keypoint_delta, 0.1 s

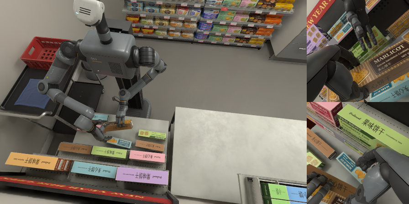R -303 1011 277, 33 79 51, 13 50 -86, 76, tips 16 0 124, 28 93 125, 6 93 125, -17 93 121. L -232 1065 352, 2 80 -59, 11 59 80, 45, tips 17 -15 124, 26 -77 125, 6 -77 125, -15 -77 121. Base. Camera 1254, 1 89 45, 100 -1 0

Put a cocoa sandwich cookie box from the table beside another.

R500500500500503496499498504t500500500i500500500m500500500r500500500 L499495494498473455499479489t501484498i499507499m500506499r500502500 B500500500
